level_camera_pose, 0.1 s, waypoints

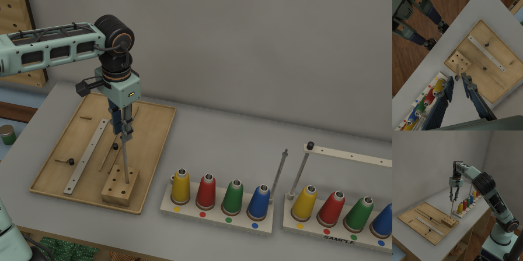R -141 762 726, 0 100 0, -71 0 71, 25. Base. Camera 1028, 4 72 69, 100 -6 0
R465691432500600500429500571025 B500500500

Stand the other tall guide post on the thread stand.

R465690431500600500430500571025
